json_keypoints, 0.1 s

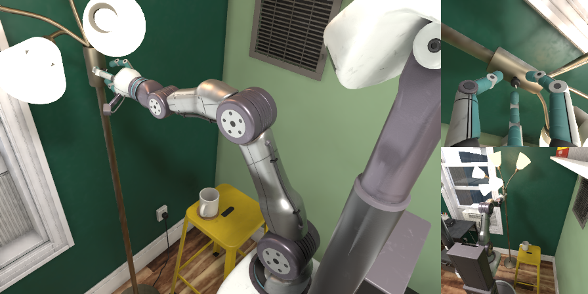R 655 19 1299, 100 3 0, 0 3 100, 39, tips 0 -27 123, 23 13 123, -23 13 123. Camera -78 435 1653, 50 -63 -59, -75 -65 6
{"arm": {"points": [534.8, 15.4, 1298.5, 654.9, 17.9, 1269.2, 654.7, 20.0, 1328.3], "thumb": [0.0, -26.7, 122.8], "index": [22.7, 13.1, 122.5], "middle": [-22.5, 13.0, 122.8]}}

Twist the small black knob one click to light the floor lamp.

{"arm": {"points": [534.5, 15.8, 1298.4, 654.5, 18.3, 1267.0, 654.3, 20.6, 1330.4], "thumb": [0.0, -28.9, 123.4], "index": [24.4, 14.3, 123.0], "middle": [-24.2, 14.2, 123.0]}}
